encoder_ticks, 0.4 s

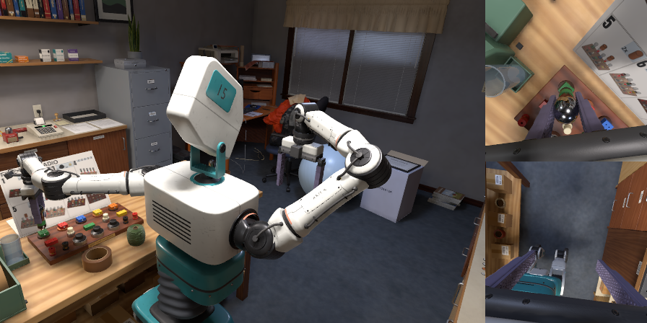R joints 148 36 -108 103 -42 98 -117, 340 -150 406, 0 0 -100, 0 -100 0, 128. L joints 92 143 -91 59 -92 89 -121, -178 743 119, 0 0 -100, 60 80 0, 40. Torso joints 386. Base. Camera -531 -628 884, 71 59 -37, 65 -76 5
3729,2457,816,3224,1571,3162,718,128,3096,3677,1013,2714,1005,3065,668,40,386,0,0,2048

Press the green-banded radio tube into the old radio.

3729,2457,816,3224,1571,3161,718,128,3105,3676,1001,2713,1002,3056,668,30,386,0,0,2048
